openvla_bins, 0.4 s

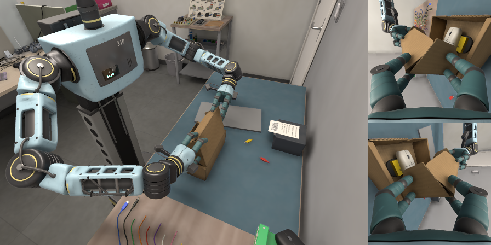R 42 85 661, 49 -25 83, 27 -87 -42, 63, tips 19 -38 132, 19 41 131, -19 38 131, -19 -38 131. L 132 -29 779, -37 87 -33, 11 39 91, 64, tips 19 38 131, 19 -42 131, -19 -37 131, -19 38 131. Base. Camera 1467, -6 -74 -67

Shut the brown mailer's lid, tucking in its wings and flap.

114 132 141 94 158 101 108 128 128 128 128 129 128 128 127 128 128 130 128 115 132 142 113 163 90 110 128 128 128 128 130 128 128 128 128 128 128 128 128 128 128
